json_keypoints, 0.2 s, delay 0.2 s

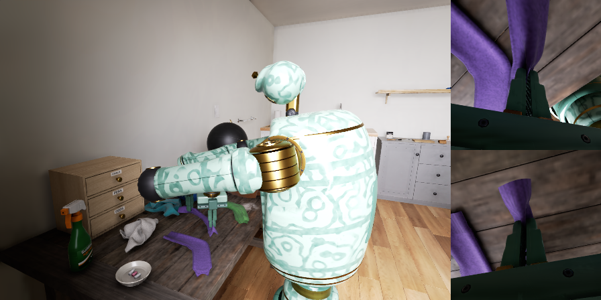R 530 -92 73, 0 -2 -100, -1 -100 2, 4. L 371 -6 75, 0 -1 -100, -83 -55 1, 3. Base. Camera -47 774 539, 41 -89 -19, -91 -42 0
{"right": {"points": [529.9, -90.7, 193.0, 529.8, -80.7, 72.8, 529.6, -104.3, 73.2]}, "left": {"points": [371.3, -4.3, 195.0, 361.7, -12.2, 75.1, 381.0, 0.6, 75.0]}, "base": [0.0, 0.0, 0.000]}

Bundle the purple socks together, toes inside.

{"right": {"points": [519.6, -55.5, 193.3, 519.5, -45.2, 73.2, 519.3, -69.4, 73.5]}, "left": {"points": [361.0, 30.9, 194.4, 351.0, 22.7, 74.5, 371.0, 36.0, 74.3]}, "base": [-0.1, -0.4, 0.000]}
